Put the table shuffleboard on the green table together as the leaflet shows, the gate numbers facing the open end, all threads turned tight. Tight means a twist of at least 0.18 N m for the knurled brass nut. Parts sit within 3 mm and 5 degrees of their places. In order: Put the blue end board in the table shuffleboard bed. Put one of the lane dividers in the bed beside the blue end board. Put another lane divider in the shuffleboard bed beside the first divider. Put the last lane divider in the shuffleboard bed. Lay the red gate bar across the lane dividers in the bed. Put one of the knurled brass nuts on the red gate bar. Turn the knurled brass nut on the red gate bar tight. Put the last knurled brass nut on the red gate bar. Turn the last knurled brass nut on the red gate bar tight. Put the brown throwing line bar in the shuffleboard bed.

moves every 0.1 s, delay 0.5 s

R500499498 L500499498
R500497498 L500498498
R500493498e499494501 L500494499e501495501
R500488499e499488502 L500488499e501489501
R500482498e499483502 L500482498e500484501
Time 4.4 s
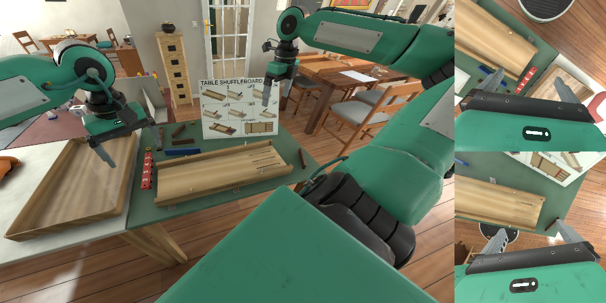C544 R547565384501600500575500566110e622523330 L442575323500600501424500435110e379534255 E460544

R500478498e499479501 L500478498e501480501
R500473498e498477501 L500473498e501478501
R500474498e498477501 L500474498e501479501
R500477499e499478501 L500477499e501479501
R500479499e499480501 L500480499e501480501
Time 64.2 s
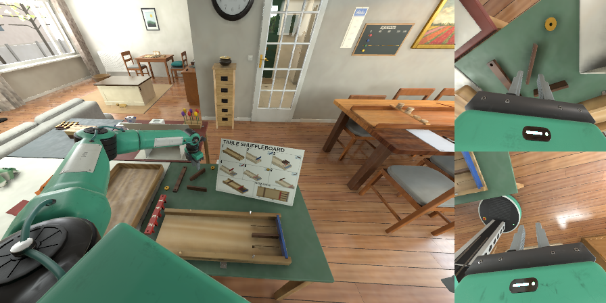C540 R619602265500600500600500497024e658567183 L456666408500600499575500433032e398575345 E526540

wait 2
L499499499
L499502499
L500507498
L500513498500501500500
L500519498500502500500
L500521499
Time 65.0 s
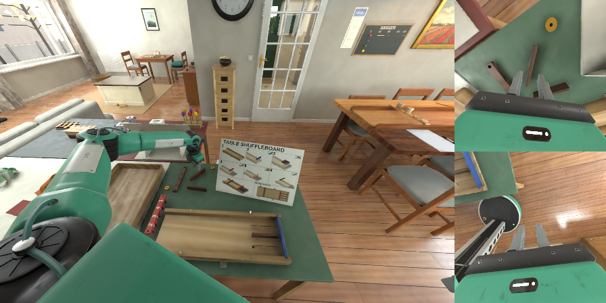C540 R619602265500600500600500497024e659567183 L457668408500600500574500433032e399575345 E526540

L500520499
L499516499
L499510499501500500500
L500505499
hold
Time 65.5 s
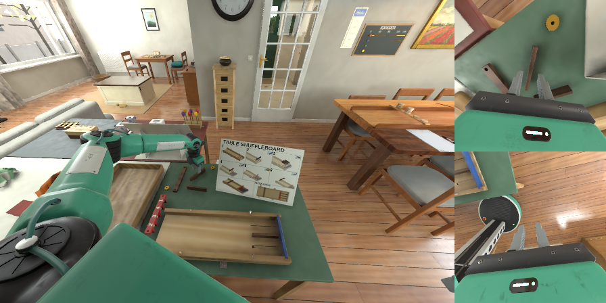C540 R619602265500600500600500497024e658567183 L457673408500600499573500432032e400578345 E526540

hold
L500499499500500500468
hold
hold
hold
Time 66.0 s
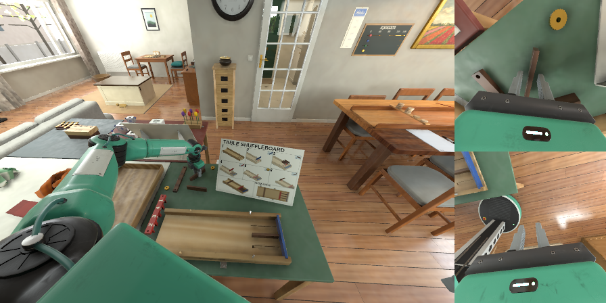C540 R619602265500600500600500497024e659567183 L457681408500600500573500432032e403582346 E526540

hold
hold
hold
hold
L500499499
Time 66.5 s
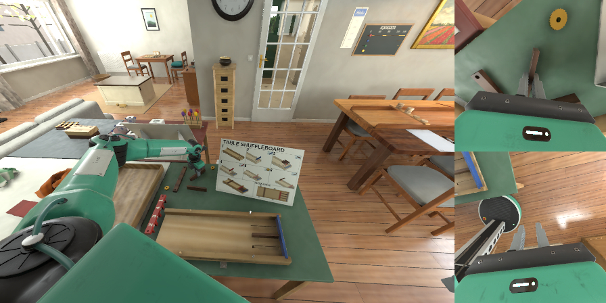C540 R619602265500600500600500497024e658567183 L457681408500600500573500432009e403582346 E526540

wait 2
L500493499
L500486498
L498479496500501500500
L495475491500502500500
L490473478500503500500
L486475463499505500500e469482483
L488477454499507499500e468484480
L492480451500507500500e470486479
L497482449500507500500
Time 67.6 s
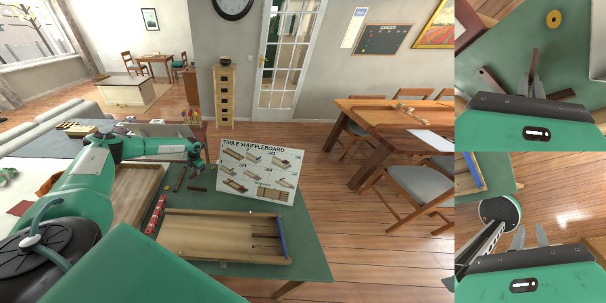C540 R619602265500600500600500497024e658567183 L456673406500600500572501431009e398578344 E526540

L503483448499508500500
L510485449499509500500
L515487450499508500500
L520489450499508500500
L524491453499509500500
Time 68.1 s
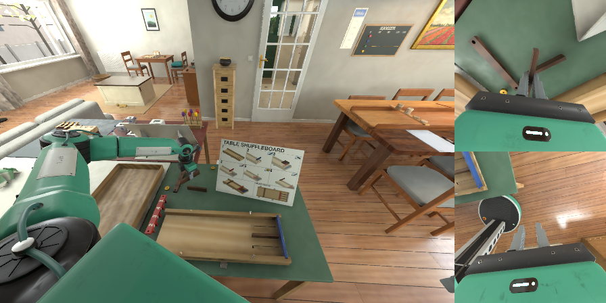C540 R619602265500600500600500497024e659567183 L452662383500600501564501423009e381570333 E526540

L529492456499510500500
L533493458499509500500e518503517
L536495461500509500500e525505522
L539496462500509500500e531509525
L540497465500509500500e538510527
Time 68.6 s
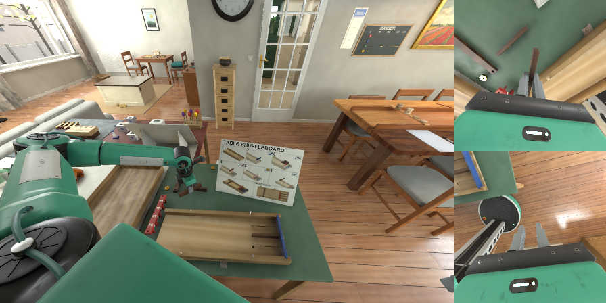C540 R619602265500600500600500497024e659567183 L459656359500600501552501415009e376569329 E526540

L542498467500510500500
L543500470500509500500
L545501471500509500500
L546502473499509500500
L546503475499509499500e558511518
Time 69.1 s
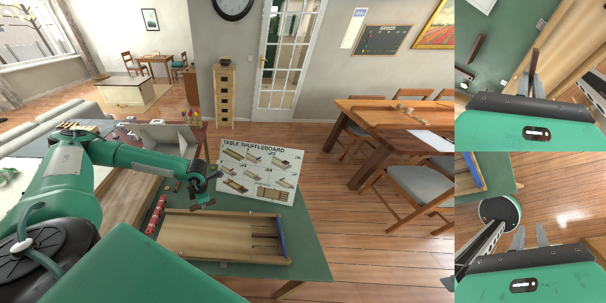C540 R619602265500600500600500497024e659567183 L481653336500600501534501406009e391573341 E526540

L547505477500508499500
L547506479500508499500
L548508480500508500500
L547511482500508500500
L546514483500507499500
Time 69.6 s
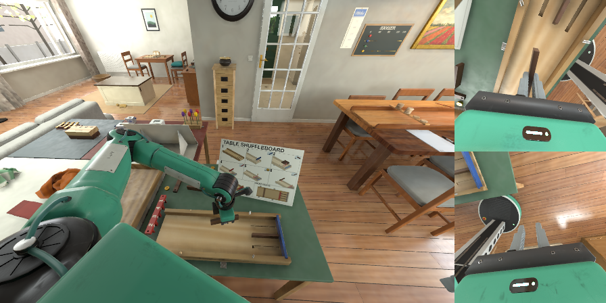C540 R619603265500600500600500497024e658567183 L503654322499600500519500402009e414580352 E526540

L545517485500507499500e550513493
L536524489500506499500e539513492
L525528493501505499500
L511523497
L502515499
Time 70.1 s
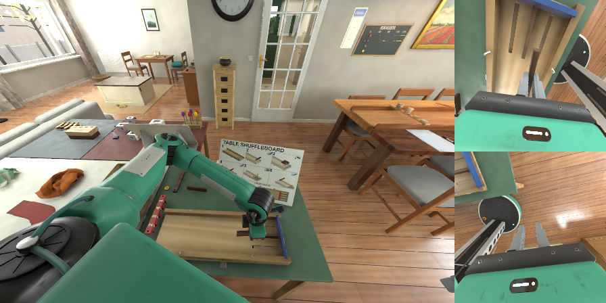C540 R619603265500600500600500497024e658567183 L532660310499600500503500400009e452589355 E526540

L498508500
L499503500
hold
L499499499
hold
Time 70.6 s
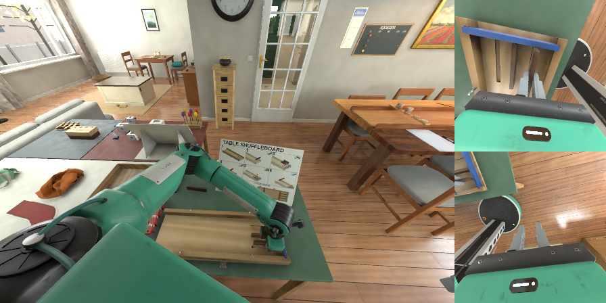C540 R619603265500600500600500497024e658567183 L544672307500600500496500400009e465595352 E526540

hold
hold
hold
hold
L498500500
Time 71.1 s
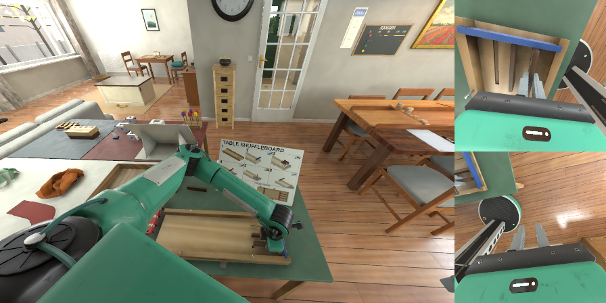C540 R619603265500600500600500497024e658567183 L544673307500600500496500400009e465596351 E526540

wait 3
L498499499500500501500
L497500499499500502500
L496503500499500503500
L496505500500500503500
L497505499
L498505499
